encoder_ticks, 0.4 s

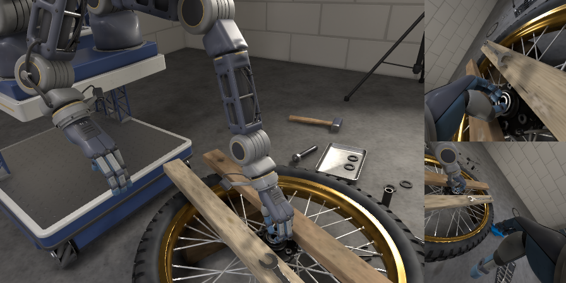R joints -16 53 -33 142 -28 -55 30, 572 -192 428, 0 0 -100, 100 0 0, 81, tips 13 -10 103, 18 89 104, 3 90 105, -11 90 102. L joints 1 91 9 70 -15 -17 -7, 800 51 202, 1 0 -100, -95 31 -1, 13, tips 13 -28 102, 19 -54 104, 5 -52 104, -8 -34 54. Torso joints 177. Camera 1056 -425 775, -58 64 -50, 77 64 -7
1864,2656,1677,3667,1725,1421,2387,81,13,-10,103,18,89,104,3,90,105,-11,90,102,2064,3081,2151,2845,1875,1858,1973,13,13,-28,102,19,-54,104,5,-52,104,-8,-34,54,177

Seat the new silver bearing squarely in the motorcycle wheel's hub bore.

1863,2652,1676,3668,1723,1424,2387,81,13,-10,103,18,89,104,3,90,105,-11,90,102,2061,3080,2148,2851,1879,1859,1973,10,13,-29,103,19,-52,105,5,-52,103,-8,-34,50,175
